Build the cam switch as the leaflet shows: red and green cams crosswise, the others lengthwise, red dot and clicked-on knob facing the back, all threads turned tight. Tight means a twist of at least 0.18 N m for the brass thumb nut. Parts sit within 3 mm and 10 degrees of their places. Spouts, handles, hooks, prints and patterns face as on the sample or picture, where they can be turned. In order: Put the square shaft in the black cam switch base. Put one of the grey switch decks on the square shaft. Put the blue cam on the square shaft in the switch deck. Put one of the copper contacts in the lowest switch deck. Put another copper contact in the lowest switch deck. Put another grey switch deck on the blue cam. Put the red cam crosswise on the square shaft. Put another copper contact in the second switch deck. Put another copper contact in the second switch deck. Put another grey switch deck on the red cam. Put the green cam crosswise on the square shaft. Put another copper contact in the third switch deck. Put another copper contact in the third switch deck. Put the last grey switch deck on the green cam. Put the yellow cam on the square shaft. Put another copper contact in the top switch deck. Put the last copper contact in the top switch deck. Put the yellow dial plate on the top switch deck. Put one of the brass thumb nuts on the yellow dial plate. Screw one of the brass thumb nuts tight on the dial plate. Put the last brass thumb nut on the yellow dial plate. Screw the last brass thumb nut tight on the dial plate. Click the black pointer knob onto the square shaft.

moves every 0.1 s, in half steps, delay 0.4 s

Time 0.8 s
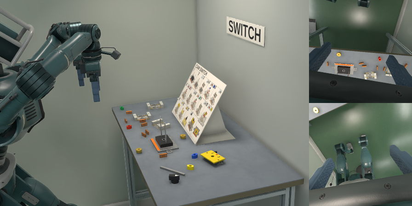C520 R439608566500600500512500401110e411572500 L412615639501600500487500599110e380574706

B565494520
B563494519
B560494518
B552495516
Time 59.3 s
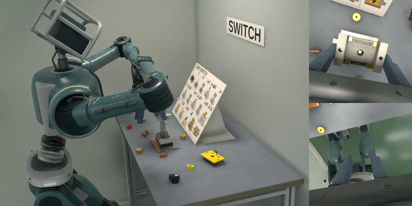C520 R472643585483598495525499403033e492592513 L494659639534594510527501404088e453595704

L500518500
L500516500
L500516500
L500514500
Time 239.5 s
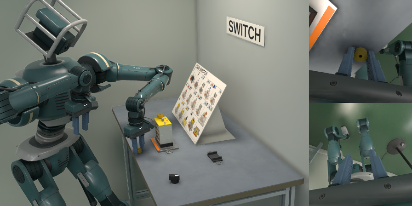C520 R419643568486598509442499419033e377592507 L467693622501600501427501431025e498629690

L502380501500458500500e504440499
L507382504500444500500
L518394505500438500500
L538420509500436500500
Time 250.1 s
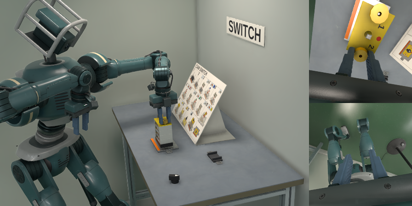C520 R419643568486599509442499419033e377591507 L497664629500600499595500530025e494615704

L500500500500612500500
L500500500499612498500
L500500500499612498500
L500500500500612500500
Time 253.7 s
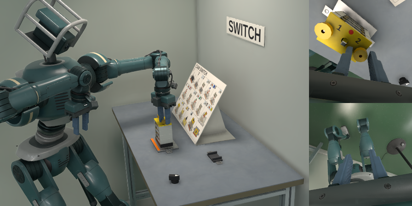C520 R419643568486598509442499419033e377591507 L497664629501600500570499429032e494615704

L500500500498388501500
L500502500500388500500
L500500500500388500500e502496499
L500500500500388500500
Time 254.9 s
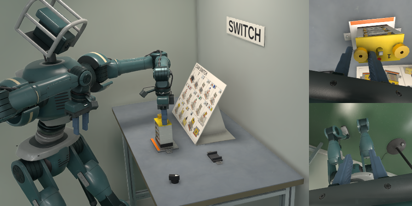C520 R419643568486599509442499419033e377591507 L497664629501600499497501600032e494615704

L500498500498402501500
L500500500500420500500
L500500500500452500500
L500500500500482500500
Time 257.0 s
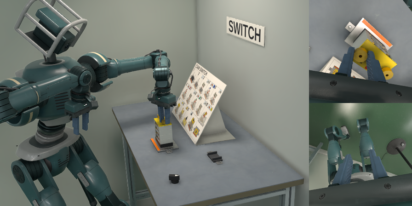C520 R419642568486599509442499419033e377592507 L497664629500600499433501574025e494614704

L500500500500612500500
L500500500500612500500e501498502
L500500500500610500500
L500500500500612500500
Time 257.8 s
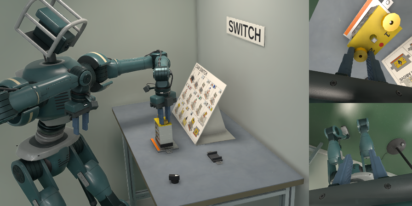C520 R419643568486599509442499419033e378592507 L497664629500600499582500557025e494615704

L500500500502612499500
L500500500501612498500e502498499
L500500500499612498500
L500500500500612500500
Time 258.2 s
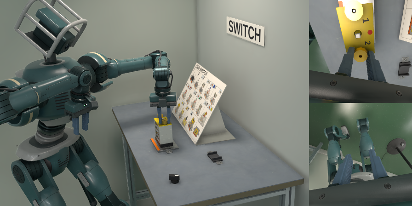C520 R419643568486598509442499419033e378592507 L497664629500600499598500481025e494615704

L500500500500612500500
L500500500500612500500e502496499
L500500500500610500500
L500500500500610500500
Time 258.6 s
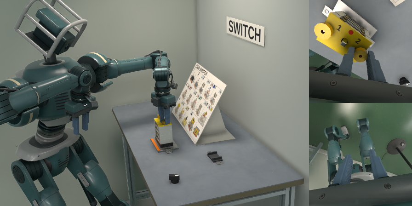C520 R419643568486598509442499419033e378592507 L497664629501600499554499416025e494615704

L500500500500612500500
L500500500500612500500
L500500500499610498500e500496500
L500500500499598498500
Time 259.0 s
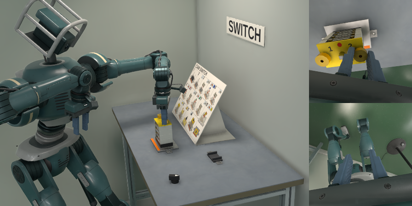C520 R419643568486599509442499419033e378592507 L497664629500600499478499402025e494615704

L500500500500580500500
L500500500500548500500
hold
L500500500500504500500
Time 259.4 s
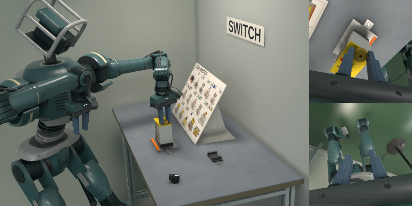C520 R419643568486599509442499418033e378592507 L497664629501600499415500447025e494615704

hold
hold
L500500500500500500510
L500500500500500500506
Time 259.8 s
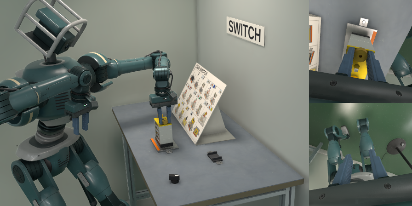C520 R419643568486598509442499418033e378592507 L497664629500600499404500474025e494615704

hold
hold
L500500500500494500500
L500500500500468500500
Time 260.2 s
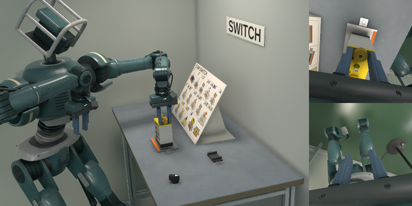C520 R419643568486598509442499419033e378592507 L497664629500600499403500474033e494615704

L500500500500438500500
L500500500500412500500
L500500500500396500500e501496498
L500500500500390500500
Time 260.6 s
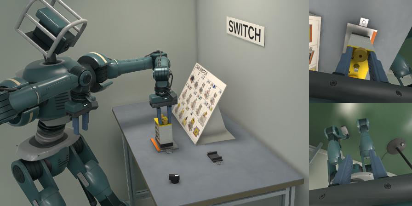C520 R419643568486598509442499419033e378592507 L497664629500600499404500470031e494615704

L500500500500388500500
L500500500500388500500
L500500500500388500500e502496499
L500500500500388500500
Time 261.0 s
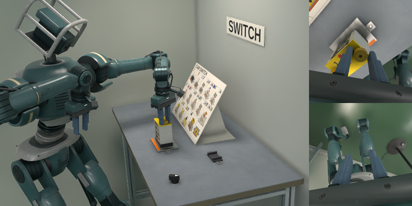C520 R419643568486598509442499419033e378592507 L497664629501600499442500419031e494615704

L500500500498388501500
L500500500498388501500
L500500500501390502500e502496499
L500500500501390502500
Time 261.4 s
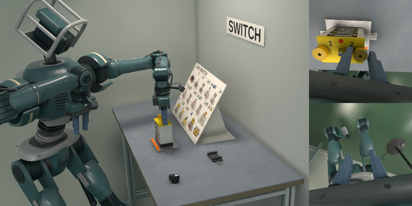C520 R419643568486598509442499419033e378592507 L497664629501600500517499401031e494615704

L500500500500388500500
L500500500500388500500
L500500500500390500500e502498499
L500500500500388500500
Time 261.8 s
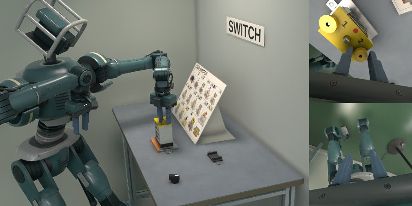C520 R419642568486599509442499419033e378592507 L497664629500600499577499436031e494615704

L500500500498388501500
L500500500498388501500e501498502
L500500500500390500500
L500500500500388500500
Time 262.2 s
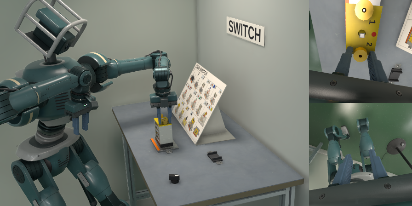C520 R419643568485598509442499418033e378592507 L497664629501600500598499520031e494615704

L500500500500388500500
L501500502498388501500e501496502
L500500500498388501500
L500500500500390500500
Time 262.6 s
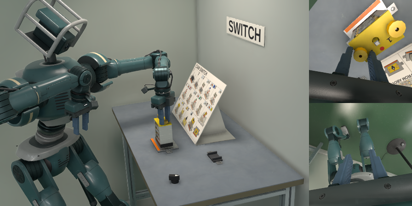C520 R419642568486599509442499419033e378592507 L497664629501600499562500578031e494615704

L500500500501390502500
L500500500498390501500e501496502
L500500500498390501500
L500500500500402500500
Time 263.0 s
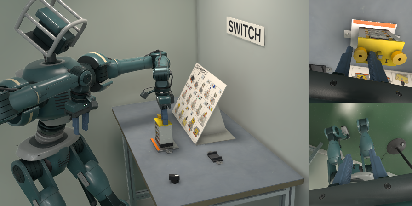C520 R419643568486599509442499419033e378592507 L497664629501600499476501597031e494614705

L500500500500418500500
L500500500500452500500
L500500500500482500500
hold
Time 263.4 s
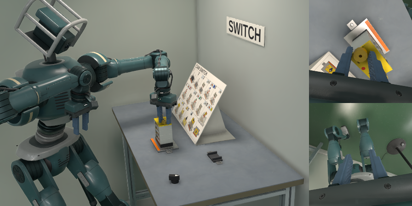C520 R419643568486599509442499419033e378592507 L497664629501600499420501560031e494614705

L500500500500500500494
hold
L500500500500500500494
hold
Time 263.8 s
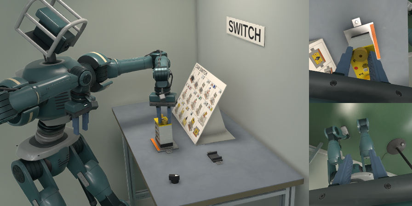C520 R419643568486598509442499419033e378592507 L497664629501600499403501525031e494615704

L500500500500506500494
L500500500500532500500
L500500500500562500500e501496502
L500500500500588500500
L500500500500602500500
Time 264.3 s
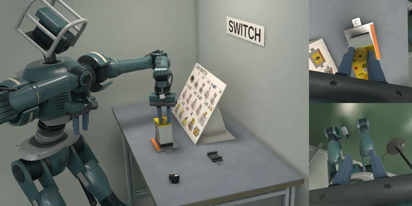C520 R419643568486598509442499419033e378592507 L497664629501600499403501526026e494615704

L500500500500610500500
L500500500500610500500e502498499
L500500500500610500500
L500500500499612498500
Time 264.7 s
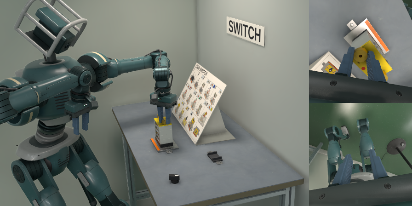C520 R419643568486599509442499419033e378592507 L497664629500600499426501568026e494614704

L500500500499614498500
L500500500502612499500e502498499
L500500500502612499500
L500500500500612500500
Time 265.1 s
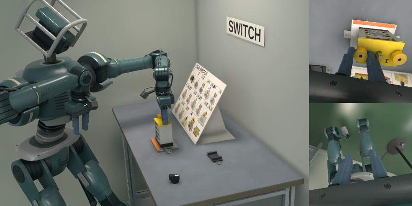C520 R419643568486598509442499419033e378592507 L497664629500600499496501600026e494614704

L500500500500612500500
L500500500500610500500
L500500500499610498500e501496502
L500500500499612498500
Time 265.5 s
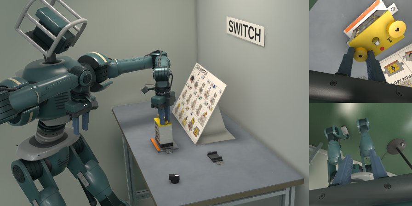C520 R419643568486599509442499419033e378592507 L497664629500600499570500572026e494615704

L500500500499612498500
L500500500502612499500
L500500500501612498500
L500500500499614498500e501496502
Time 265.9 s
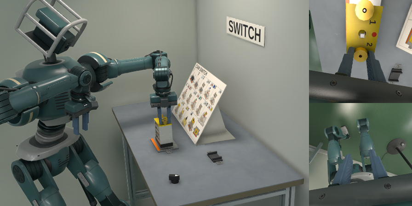C520 R419643568486598509442499419033e378592507 L497664629500600499599500511026e494615704

L500500500500612500500
L500500500500610500500
L500500500500612500500
L500500500500612500500
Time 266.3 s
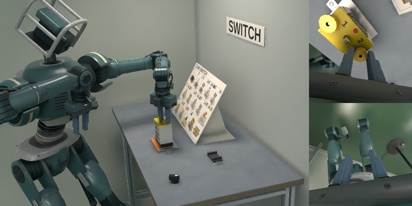C520 R419643568486598509442499419033e378592507 L497664629501600500570499428026e494616704

L500500500500612500500e502494499
L500500500500612500500
L500500500500612500500
L500500500499610498500
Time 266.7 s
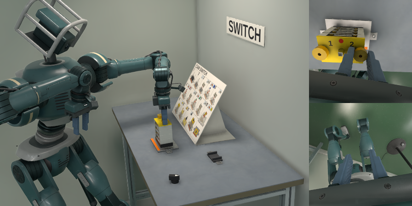C520 R419643568486598509442499419033e378592507 L497664629500600499498499400025e494615704

L500500500499600498500
L500500500500582500500
L500500500502548499500
hold
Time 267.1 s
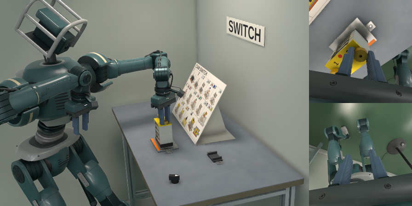C520 R419643568486598509442499419033e378592507 L497664629500600499434500425025e494615704

L500500500500502500500
hold
hold
L500500500500500500510
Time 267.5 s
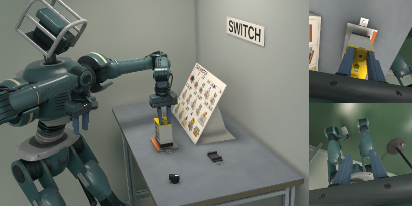C520 R419643568486598509442499419033e378592507 L497664629500600499404500473026e494616704

L500500500500500500506
hold
hold
L500500500500494500500
L500500500500470500500
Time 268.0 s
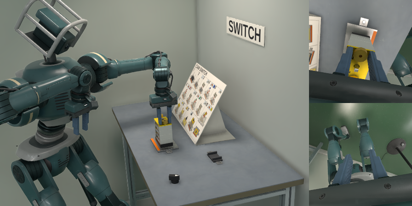C520 R419643568486598509442499419033e378592507 L497664629500600500404500474034e494616704

L500500500500438500500e501494502
L500500500500412500500
L502500499500398500500
L500502500500390500500
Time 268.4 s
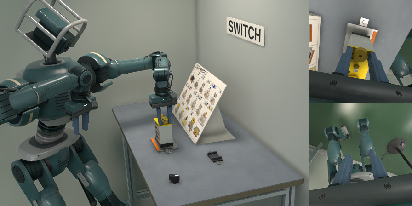C520 R419643568486598509442499419033e378592507 L497664629500600500405500470031e494616704

L500500500500388500500
L500498500500390500500e501496502
L500500500500390500500
L500500500500388500500
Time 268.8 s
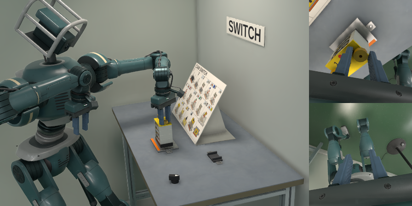C520 R419643568486599509442499419033e378592507 L497664629500600500442500419031e494615704

L500500500500388500500e501496504
L500500500498388501500
L500500500498388501500
L500500500500388500500
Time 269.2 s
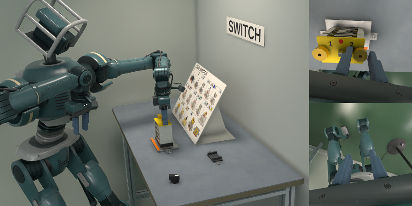C520 R419643568486599509442499419033e378592507 L497664629501600500507500400031e494615704

L500500500500388500500
L500500500500390500500e502496499
L500500500501390502500
L500500500501388502500
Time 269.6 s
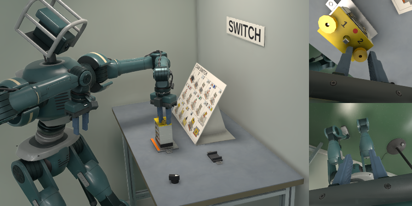C520 R419643568486598509442499419033e378592507 L497664629500600499583499444031e494615705

L500500500500388500500
L500500500500390500500e501496502
L500500500498390501500
L500500500498388501500
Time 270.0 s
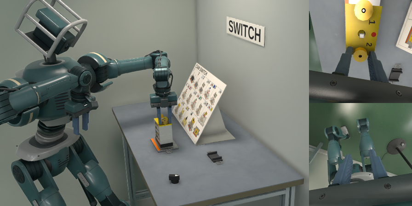C520 R419643568486598509442499419033e378592507 L497664629501600500600499510031e494615704

L500500500500388500500
L500500500500388500500e502496499
L500500500500388500500
L500500500500388500500
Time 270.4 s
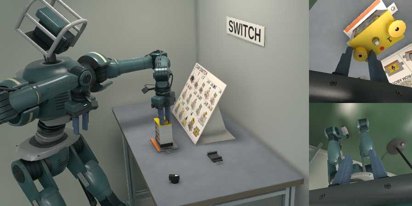C520 R419643568486599509442499419033e378592507 L497664629500600499554500584031e494615704

L500500500500388500500
L500500500498390501500e501496502
L500500500498390501500
L500500500500402500500
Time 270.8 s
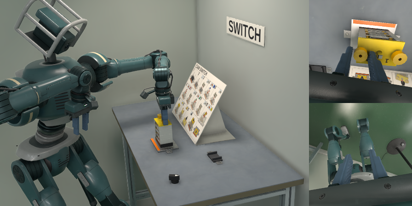C520 R419643568486598509442499419033e378592507 L497664629501600500476501597031e494614704

L500500500500420500500
L500500500500452500500
hold
hold
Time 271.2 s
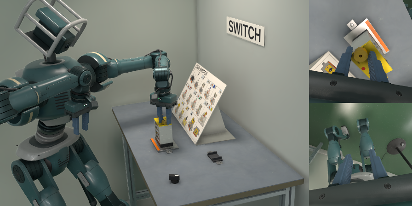C520 R419643568486599509442499419033e378592507 L497664629501600499415501552031e494614704

L500500500500500500469
hold
hold
hold
